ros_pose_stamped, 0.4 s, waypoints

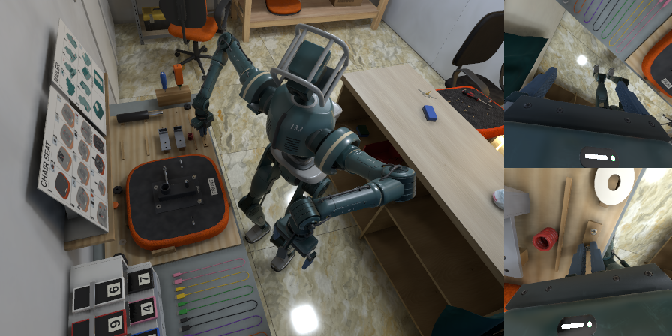R 185 -458 39, 0 0 -100, -100 -9 0, 10. L 449 366 385, 0 0 -100, 0 -100 0, 110. Base. Camera 850 553 1277, -45 -43 -78, -75 66 7
right_pose: {position: {x: 0.1853, y: -0.4584, z: 0.0385}, orientation: {x: 0.739, y: -0.674, z: 0.000, w: 0.001}}
right_gripper: {position: 0.0103}
left_pose: {position: {x: 0.4489, y: 0.3663, z: 0.3853}, orientation: {x: -1.000, y: 0.001, z: 0.000, w: 0.000}}
left_gripper: {position: 0.1100}
base: {forward: 0.0000, left: 0.0000, turn_left: 0.000}

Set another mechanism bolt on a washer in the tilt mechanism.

right_pose: {position: {x: 0.1854, y: -0.4584, z: 0.0446}, orientation: {x: 0.739, y: -0.674, z: 0.000, w: -0.003}}
right_gripper: {position: 0.0000}
base: {forward: 0.0000, left: 0.0001, turn_left: 0.000}
